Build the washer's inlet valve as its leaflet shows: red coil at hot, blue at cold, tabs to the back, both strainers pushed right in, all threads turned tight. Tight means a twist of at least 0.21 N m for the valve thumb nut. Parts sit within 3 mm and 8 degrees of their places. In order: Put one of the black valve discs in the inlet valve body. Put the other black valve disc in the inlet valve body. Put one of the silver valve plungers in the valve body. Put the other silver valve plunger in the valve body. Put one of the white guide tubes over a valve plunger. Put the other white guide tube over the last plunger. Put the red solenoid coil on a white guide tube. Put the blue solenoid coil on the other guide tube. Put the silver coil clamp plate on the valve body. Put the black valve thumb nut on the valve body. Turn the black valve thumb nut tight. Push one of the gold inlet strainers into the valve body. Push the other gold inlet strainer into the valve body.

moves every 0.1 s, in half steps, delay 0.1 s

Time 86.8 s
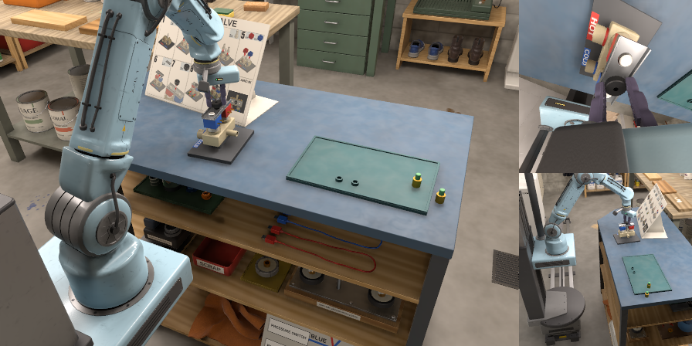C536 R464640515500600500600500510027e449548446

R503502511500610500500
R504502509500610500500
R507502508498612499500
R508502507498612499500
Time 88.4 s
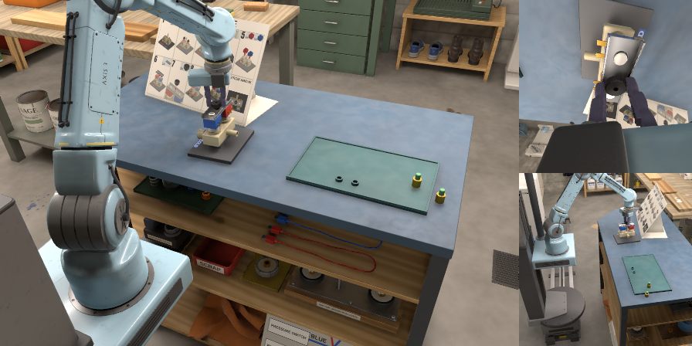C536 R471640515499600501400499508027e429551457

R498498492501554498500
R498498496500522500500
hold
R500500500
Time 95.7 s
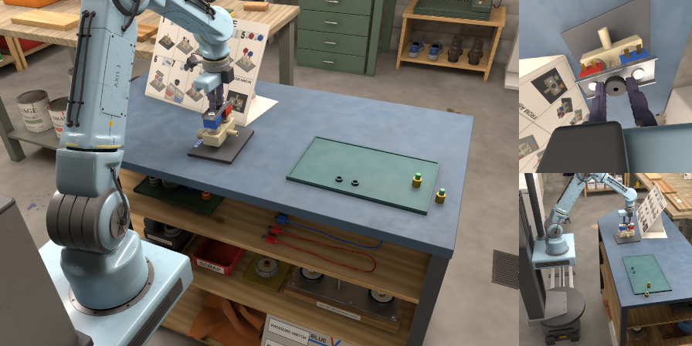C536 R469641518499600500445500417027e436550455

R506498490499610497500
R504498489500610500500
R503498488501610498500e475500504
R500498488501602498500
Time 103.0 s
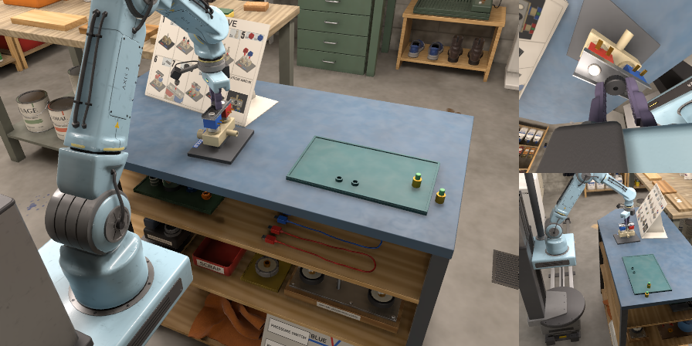C536 R466640519499600500530500405026e441550453

R513500498499610497500
R510500494500608500500
R511500493500610500500
R508500491500610500500
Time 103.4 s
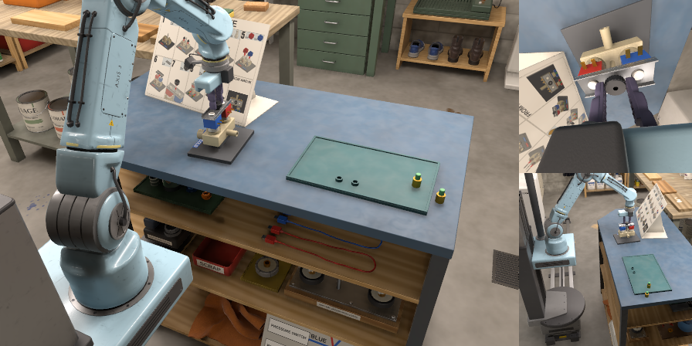C536 R469641518499600500450500413026e436550455

R506500490501610498500
R504500489501608498500
R501498487501610498500
R500498488499598497500
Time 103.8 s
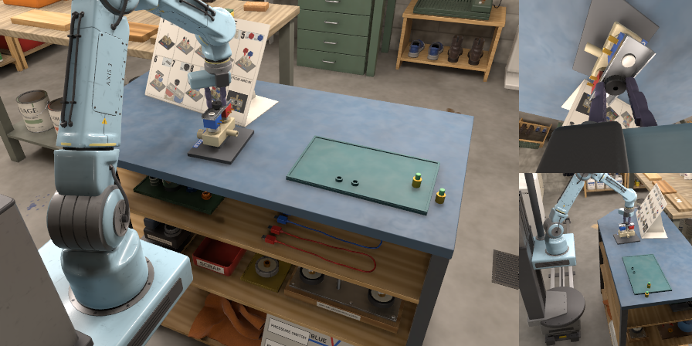C536 R471641516499600501402499479026e430551457

R499498490499582497513e477500503
R498498492501554498500
R498500496500522500500
hold
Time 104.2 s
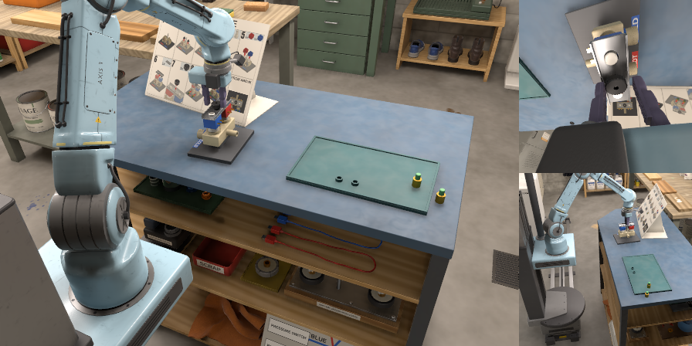C536 R471640514500600501408500539040e425551458

hold
R502500501500490500500
R506500501500476500500
R508500507500444500500
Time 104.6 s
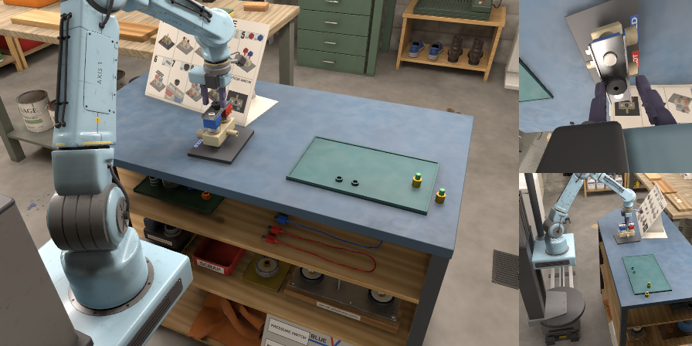C536 R471641514500600501407500538040e426551458

R505500512499410502500
R500500516499390502500
R497500517500386500500
R493500517500384500500
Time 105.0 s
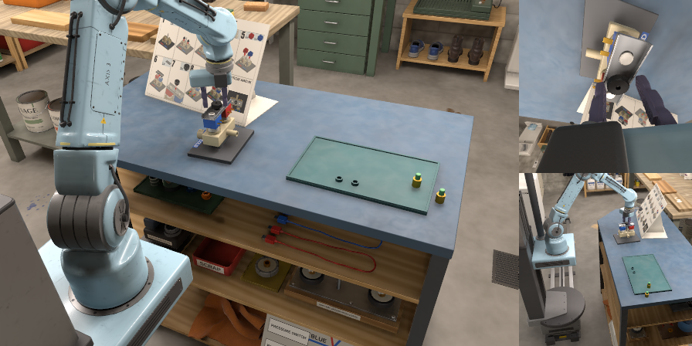C536 R472641516499600500402499478040e431551457

R489500515499386502500
R487500511499388502500
R484500507499386502500
R482500503500386500500
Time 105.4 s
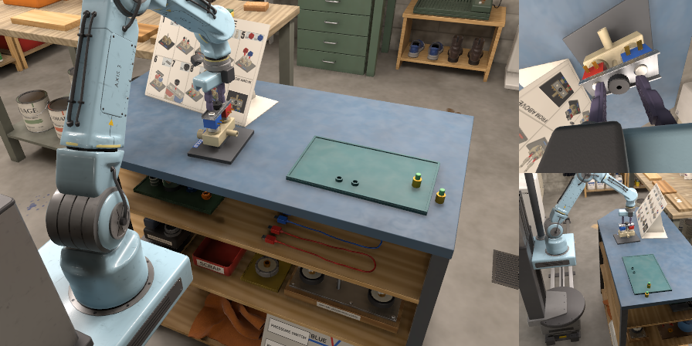C536 R469640519499600500454500411040e437551456

R482500499500386500500
R482500494499386502500
R485500494499388502500
R487500490500386500500
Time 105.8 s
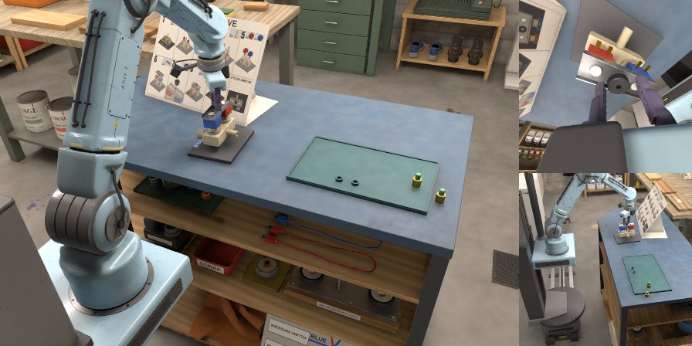C536 R466640519499600499538500408040e442550453

R489500487500386500500
R492500486499388502500
R495500485499390502500
R498500483500392500500
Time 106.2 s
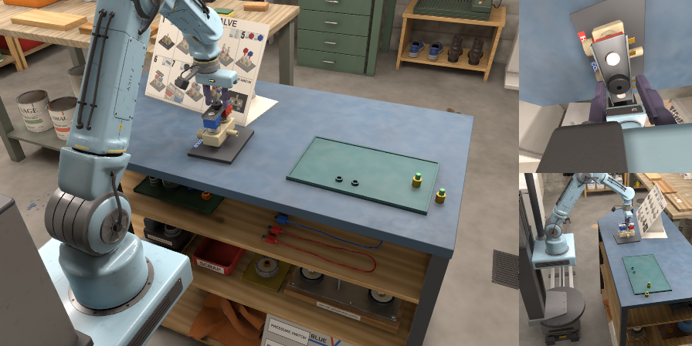C536 R463640517500600499595500469040e446549449

R503500483500392500500
R506500482499392502500
R508500486501390503500
R511500488502392501500
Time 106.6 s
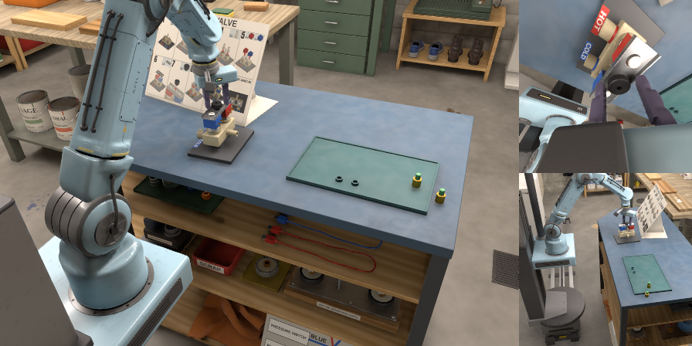C536 R464640513501600499587500549040e451548445

R514500492500396500500e536506482
R515500495500396500500
R516500496500396500500
R514500499499396502500
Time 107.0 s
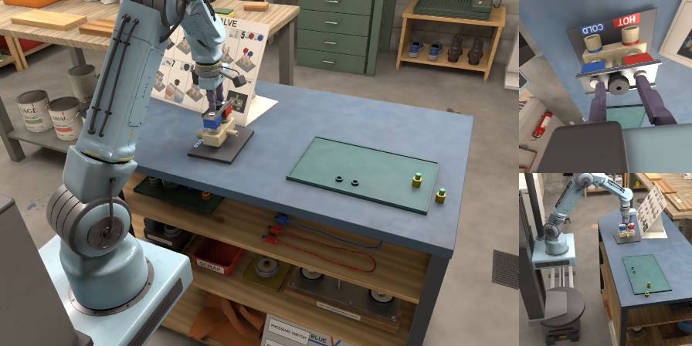C536 R466640511501600500524500597040e458549441

R517500503499396502500
R517500507500398500500
R510500506500418500500
R505500507500444500500
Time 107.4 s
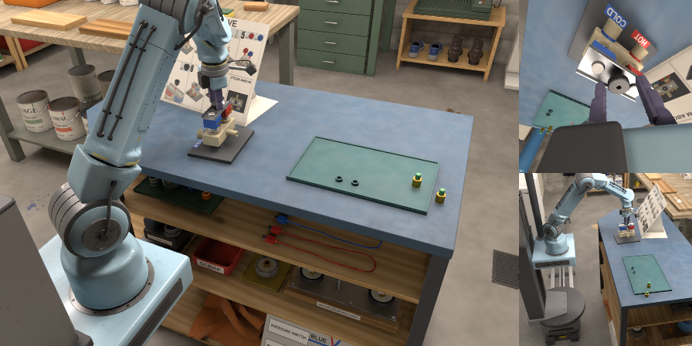C536 R470640512501600501448500586040e466552439

R502500504500470500500
hold
hold
hold
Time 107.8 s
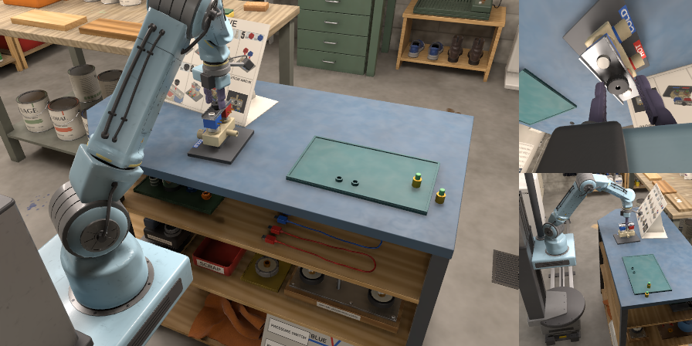C536 R470640512501600501427500569040e468553439

R498500503
R495500504499500502460
hold
hold
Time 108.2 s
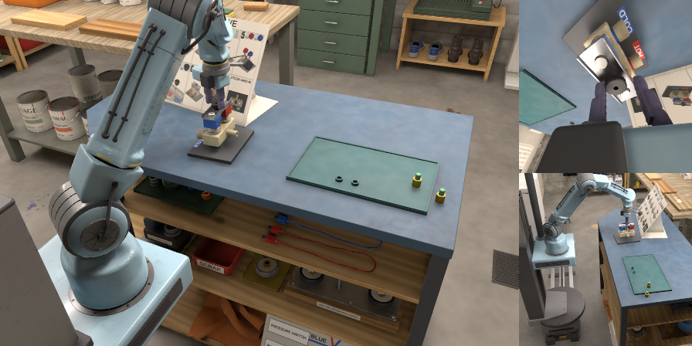C536 R470640513500600500428500569037e468553440

R499500502
hold
hold
R500500500501504498500
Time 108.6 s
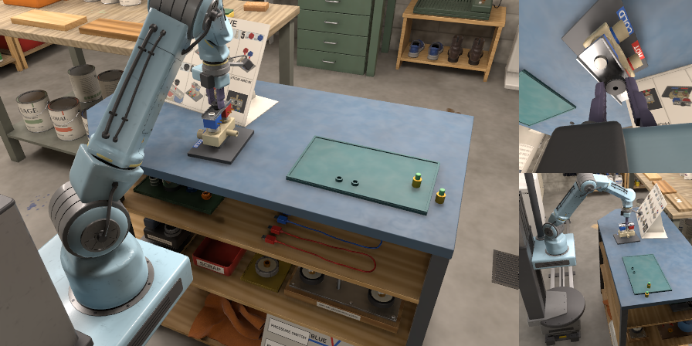C536 R470640513500600500427500569026e468553440

R497500498501528498500
R495500497500554500500
R491500495500580500500
R489500496500596500500
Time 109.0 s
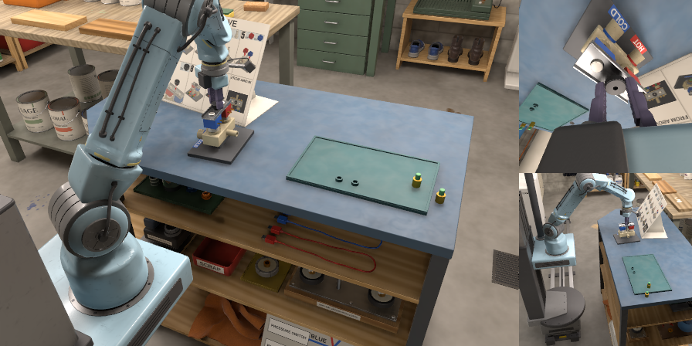C536 R469640513500600501443500582026e466552440

R488500497500602500500
R488500500500604500500
R487500502501604498500
R488500505499604497500
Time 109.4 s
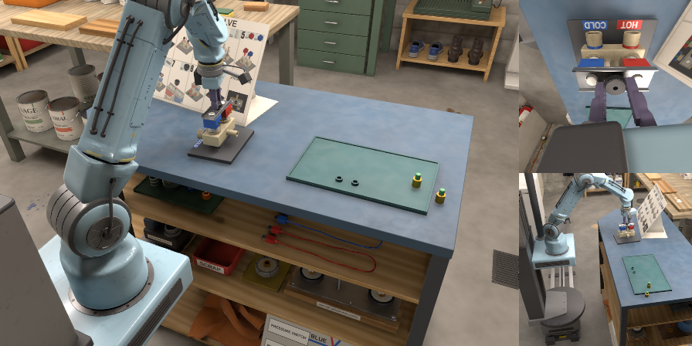C536 R467640512500600500525500597026e459549442

R490500506498606499500
R491500508500608500500
R492500509500610500500
R494500510501610498500
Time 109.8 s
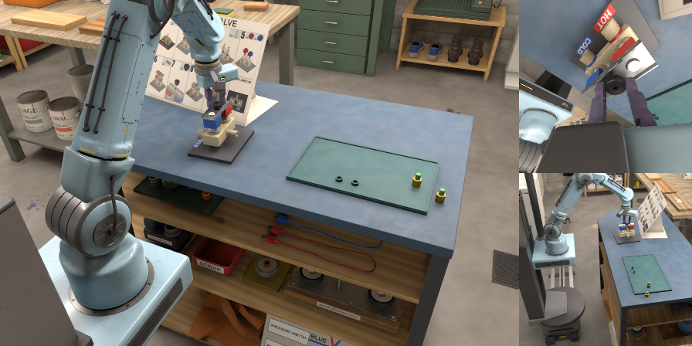C536 R465640514500600500588500548026e452548445

R497500512501610498500
R500500512498608499500
R503500511498608499500e484504516
R504500509499610497500
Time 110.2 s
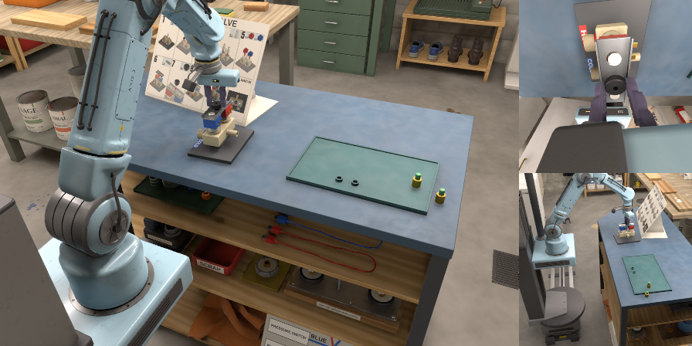C536 R464640516500600499595500468026e447549449

R507500508501610498500
R508500507500610500500
R509500505500610500500
R510500503500610500500
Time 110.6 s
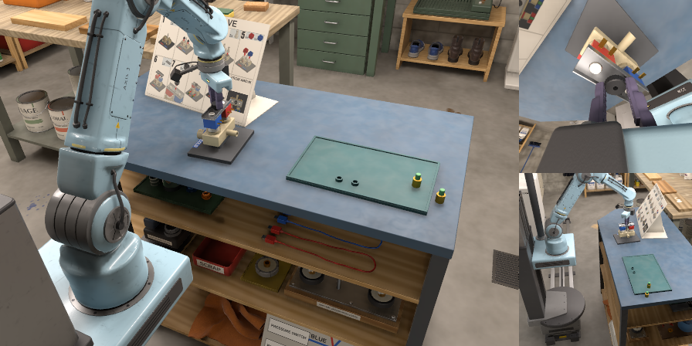C536 R466640518499600500541500409026e443549452

R512500500500612500500
R511500497500610500500
R510500494500608500500
R508500493500610500500
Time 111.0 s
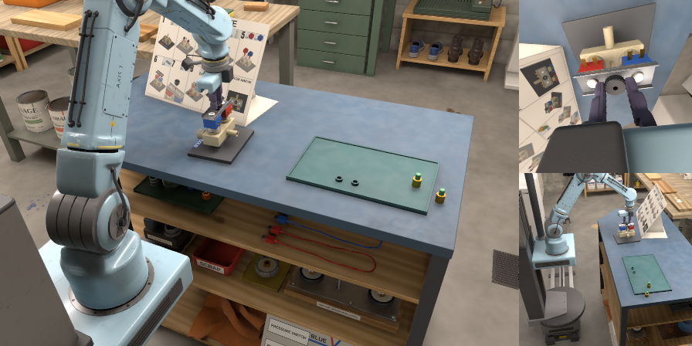C536 R469641518499600500460500408026e438550455

R508500491500610500500
R506500490499610497500
R504500489499612497500
R503500488501608498500
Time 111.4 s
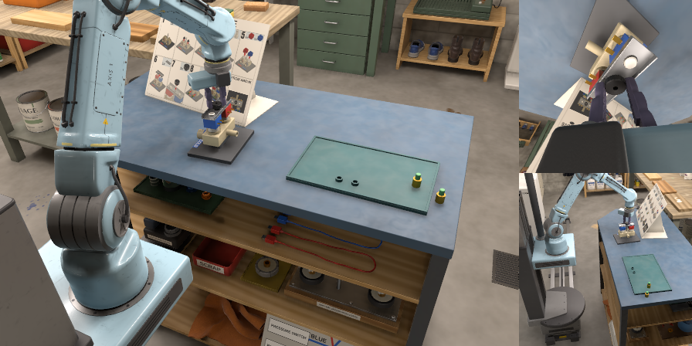C536 R471641516499600500405499469026e432551457

R500500488501598498500e476500502
R499498490501584498514
R499498495501554498500
R499498497
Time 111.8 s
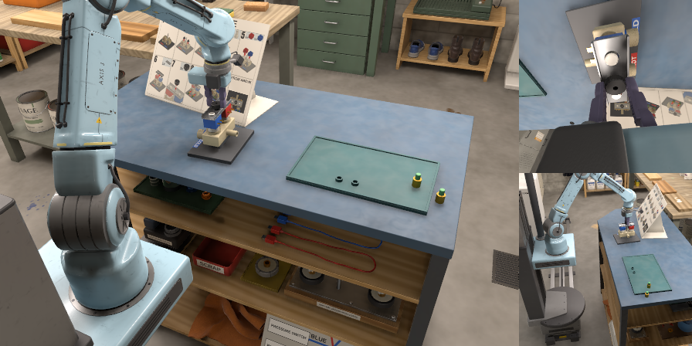C536 R471641514500600501407500536029e426551458

R498500499500504500500
hold
R502500501500488500500
R506500501500474500500
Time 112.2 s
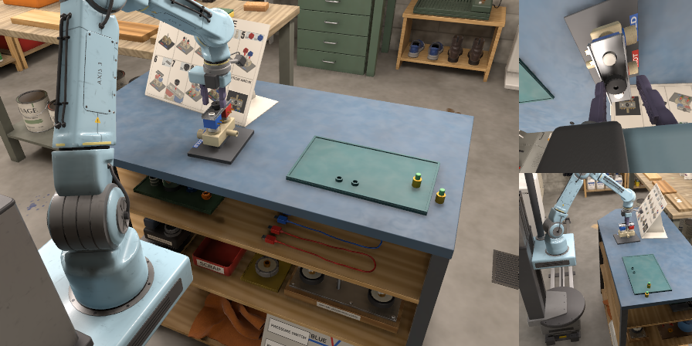C536 R471641514500600501408500539040e425551458

R508502507499446502500
R505502512499410502500
R500500516500390500500
R497498517500386500500
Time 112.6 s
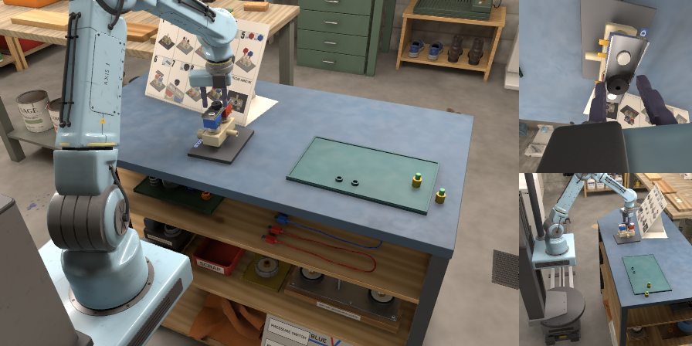C536 R472641516499600501401499489040e430551458

R494500515499386502500
R490500513499386502500
R487500511500386500500
R483500509500388500500
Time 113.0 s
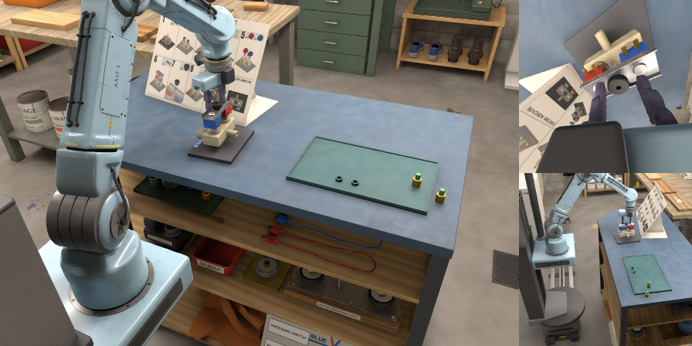C536 R470640519499600500445500416040e436551456

R482500503499388502500
R482500499499386502500
R483500497500384500500
R485500494500386500500
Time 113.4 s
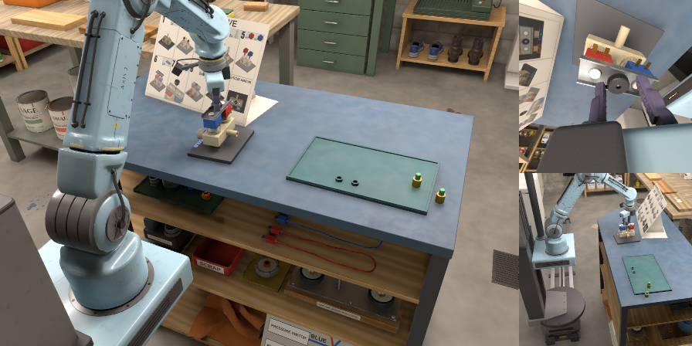C536 R466641520499600500528500404040e441550454

R485500489500388500500
R489500487499386502500
R493500484499386502500
R496500484500390500500
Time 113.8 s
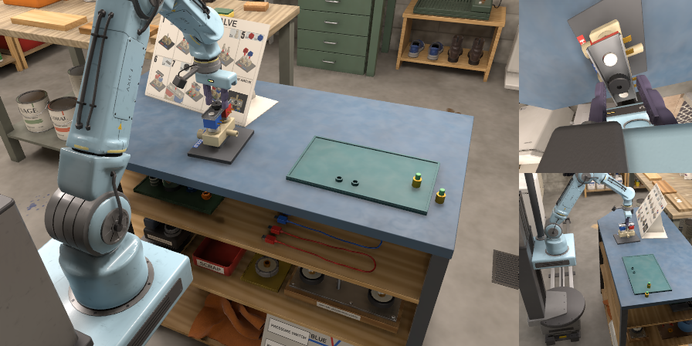C536 R463640517500600499591500460040e445549450

R498500483500392500500
R502500485500390500500
R506500485499390502500
R508498486499392502500e535500479
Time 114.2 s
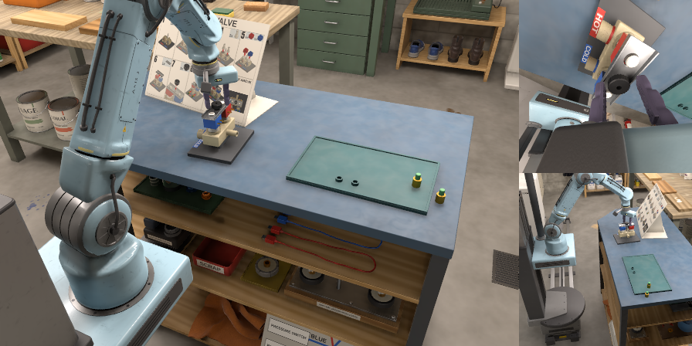C536 R463641514501600499592500540040e450548446

R511500488500392500500
R513502489502394501500
R513500494501396503500
R515500497499398502500
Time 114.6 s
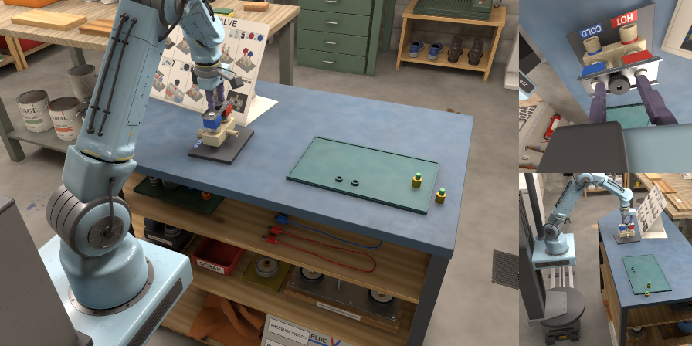C536 R466641511501600500533500594040e457548442

R516500500500398500500
R517500503500396500500
R516500505500398500500
R510500506499418502500
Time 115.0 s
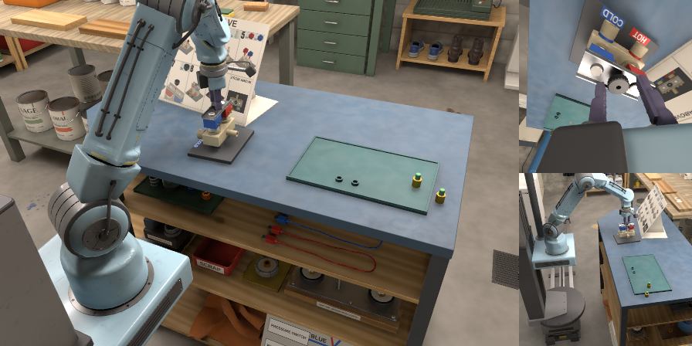C536 R469640511501600501457500590040e464551440

R505500507500444500500
R501500505500470500500
hold
hold
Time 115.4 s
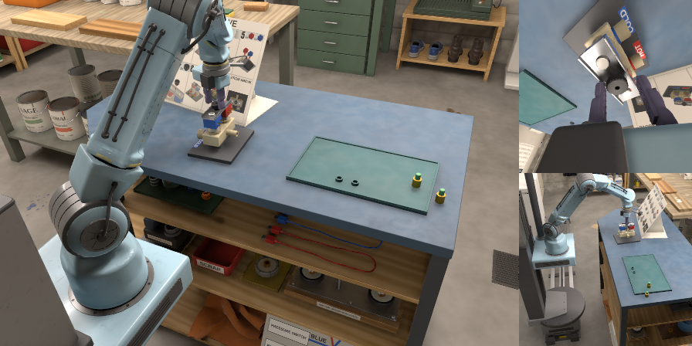C536 R470640513500600501427500569040e468553439

hold
R499500502
R497500505500500500460
hold
hold
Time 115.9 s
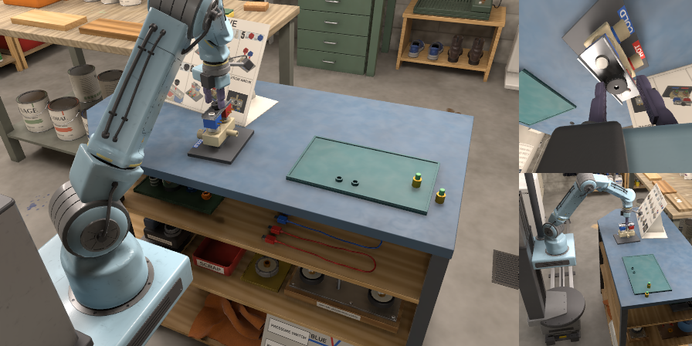C536 R470640513500600501427500569040e468553440

hold
hold
hold
R498500499500504500500
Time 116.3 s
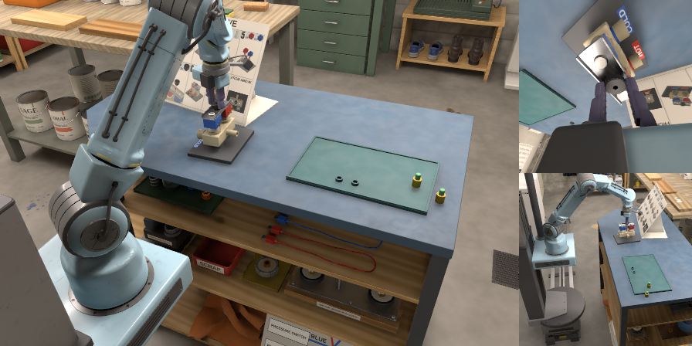C536 R470640513500600500427500569026e468553440

R497500498500528500500
R493500496500554500500
R491502495500578500500
R489502496500596500500
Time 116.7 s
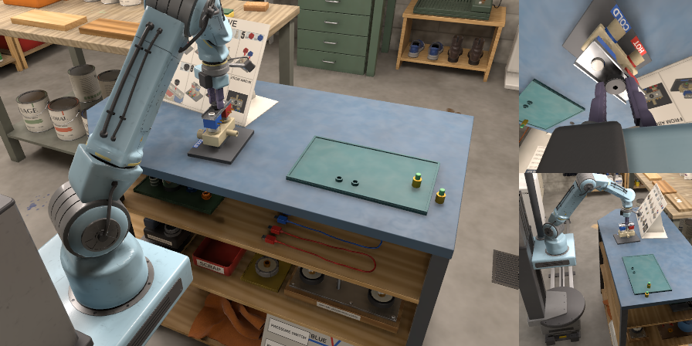C536 R469640513500600500443500582026e466552440

R488502497501602498500
R487502499501604498500
R487502502500606500500
R486502504500610500500
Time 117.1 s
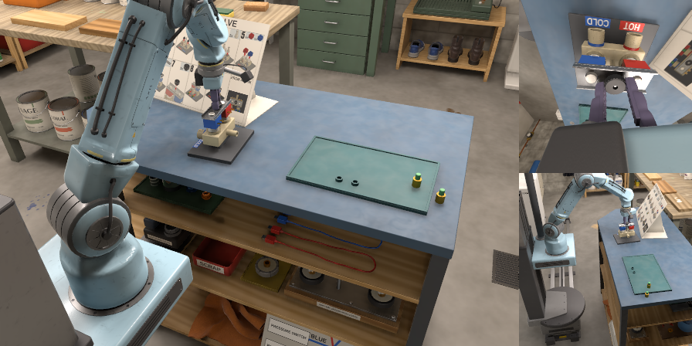C536 R467640512501600500514499599026e459549442

R489502507500610500500
R491502508500610500500
R492502509500608500500
R494502510498610499500e481502517
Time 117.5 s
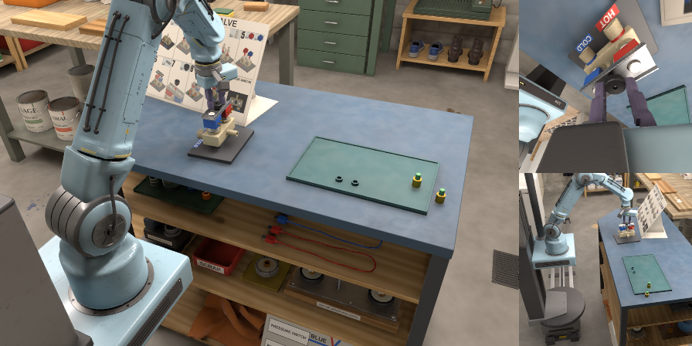C536 R465640513500600500582500557026e452548445

R497504512498612499500
R499504513500614500500
R502504513500616500500
R505504512500616500500
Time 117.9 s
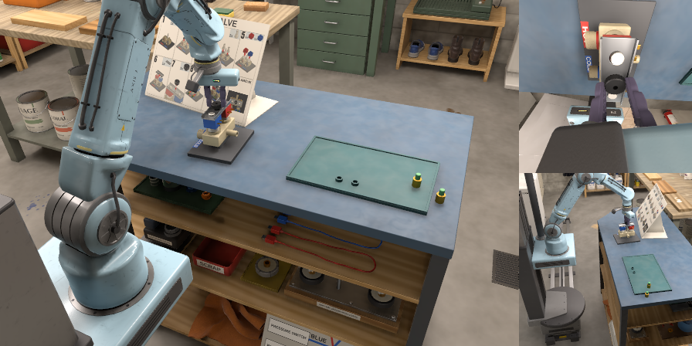C536 R464640516500600499597500478026e448548448

R507504511500616500500
R509504508500616500500
R510504506500604500500
R507504504500572500500
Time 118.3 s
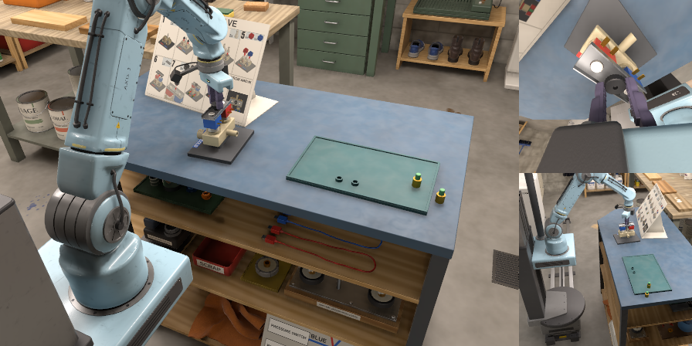C536 R466641518499600500546500411026e443549452

R503504502500542500500
R502504501500518500500
hold
hold
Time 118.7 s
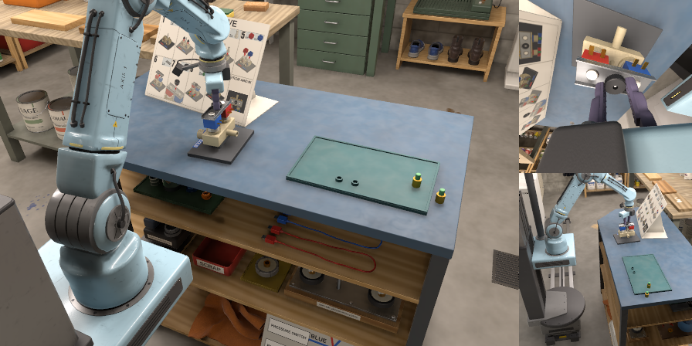C536 R467641519499600500513500401026e441550453

R503504499500530500500
R507504500500558500500
R507504500500572500500
R508504498500574500500
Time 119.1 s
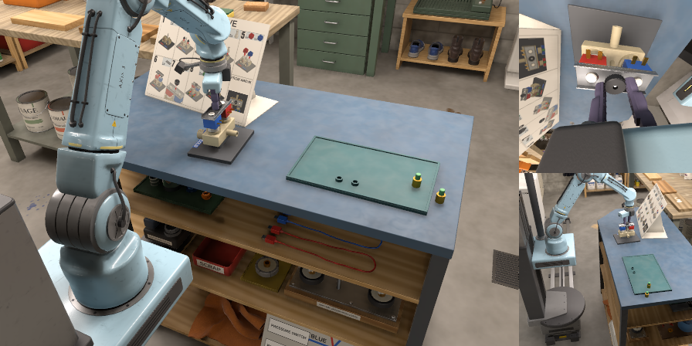C536 R468641519499600500492500400026e439550454

R508504498500562500500
R506504497500542500500
R504502498498522499500
hold
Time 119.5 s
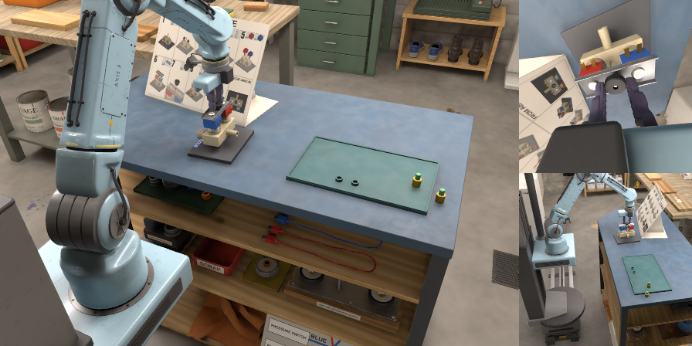C536 R469641518499600501451500413027e437550455

R500502500500500500500
hold
R500502500500504500500
R502502497500526500500
R505502496500550500500
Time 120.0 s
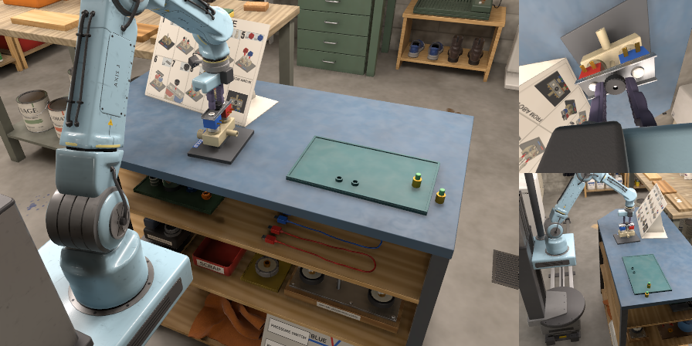C536 R469641518499600500447500415026e436550456

R506502494500562500500
R504502493500562500500
R503502495500540500500
hold
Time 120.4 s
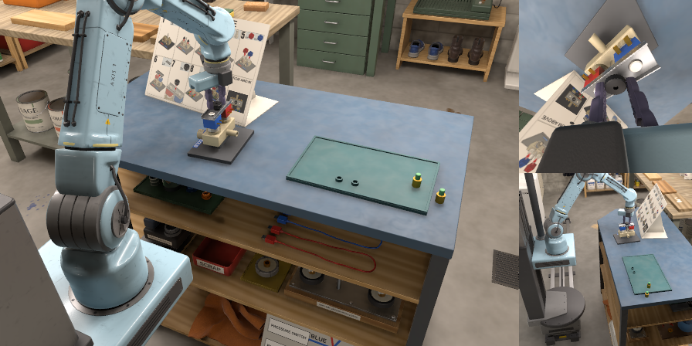C536 R470641518499600501419500442027e434551457

hold
R501502498500502500511
hold
hold
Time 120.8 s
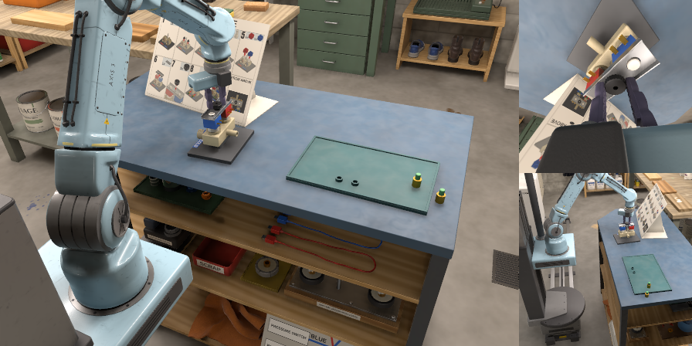C536 R470641517499600501415500447028e433551457

R498500499
R498498499
R502490501
R507478500
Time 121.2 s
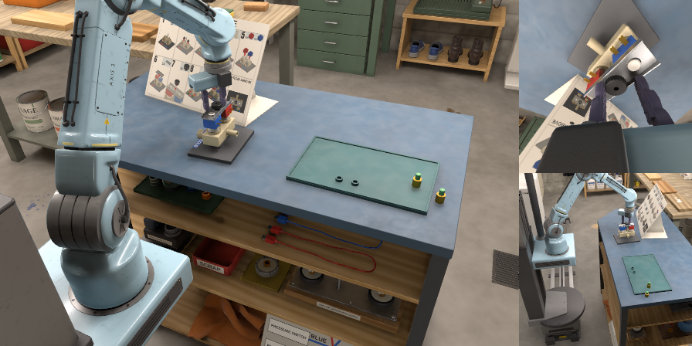C536 R470641517499600501415500448038e433551457

R524468491
R543468478502502501500
R567482465509506505500
R587498453514512508483
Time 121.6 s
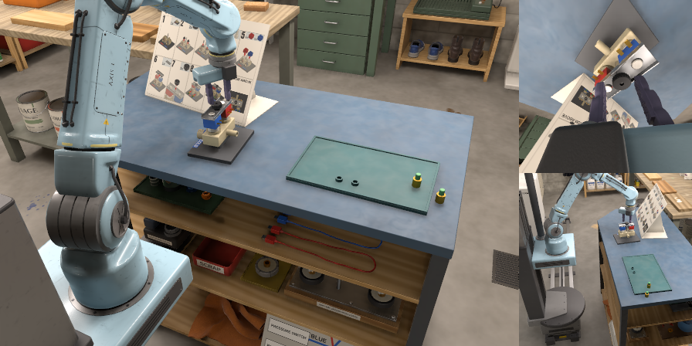C536 R475635515499600501414500448038e435549454

R596510450516514509500
R593514452517516510500
R591516451520518509500
R594516450523518509500
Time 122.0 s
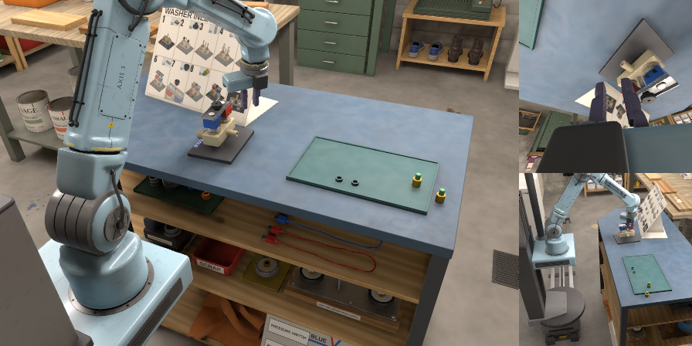C536 R493636506494599511410500456021e446548448

R593516452523518509500
R594516453524520510500e572512463
R594514453526520508500
R595514451527522506500
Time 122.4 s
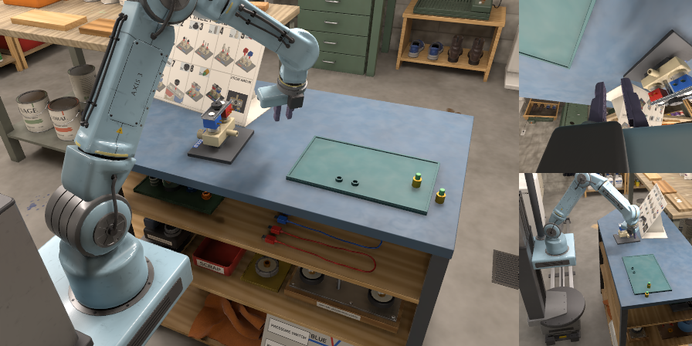C536 R516640494490594531404499471021e461550442

R594514453528522504500
R595514451528522504500
R598514451529520503500
R597514452529520503500
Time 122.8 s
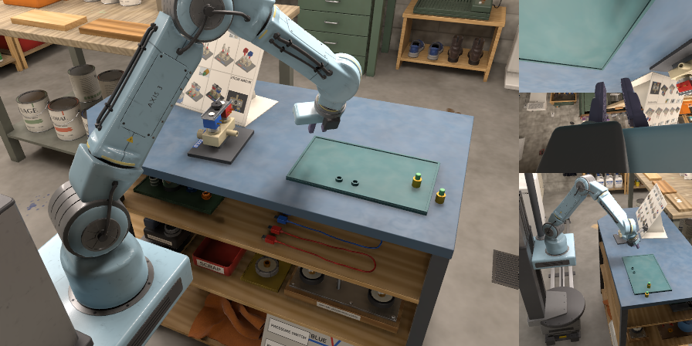C536 R537643484493586551401500487021e476555434

R597514452527520502500
R597512452526520499500
R597514452524520498500
R595514451524518498500
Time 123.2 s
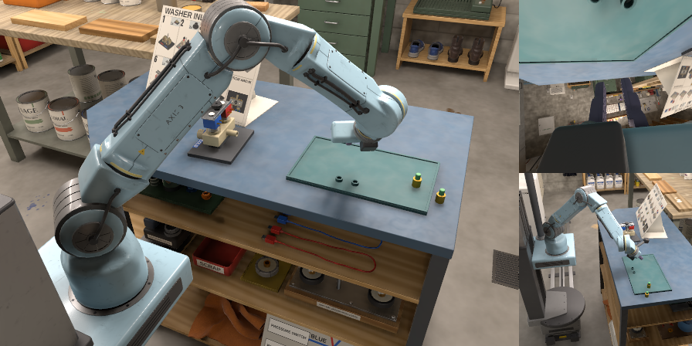C536 R559646473501573568400500502021e491564424

R595516451522516499500
R595518451520514498500
R584524459515510497500
R569530464510508499500
